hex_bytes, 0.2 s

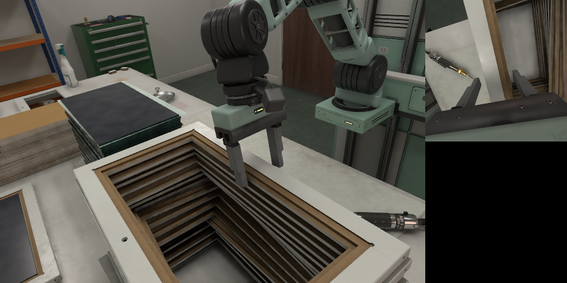R 48 301 414, 11 98 -17, -82 0 -57, 70. Camera 564, -5 50 86, 99 10 0

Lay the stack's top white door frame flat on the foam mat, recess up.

7FD8018168008008005D1
